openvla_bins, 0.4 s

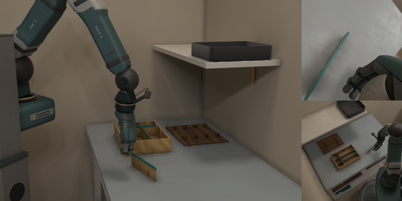R -91 152 1348, -26 61 75, 20 79 -58, 16, tips 15 32 124, 23 62 125, 7 62 125. Base. Camera 1350, 0 -97 -22

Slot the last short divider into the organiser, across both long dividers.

137 129 126 122 191 198 43 128 128 128 128 128 128 128 128 128 128 128 128
